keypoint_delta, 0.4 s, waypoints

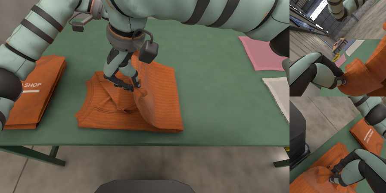R -30 272 209, 42 91 0, -91 42 -1, 2, tips 10 28 105, 17 41 105, 8 44 106. L -31 273 409, 43 90 0, -90 43 0, 0, tips 13 -29 105, 18 -41 105, 7 -42 105. Base. Head 0 45. Camera 1291, 0 83 55, 100 0 0

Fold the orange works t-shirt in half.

R502499499496503501504499501t506534483i498481490m497489494 L502499499500501501500501501t504468484i498519489m497510494 B499558500 E500501
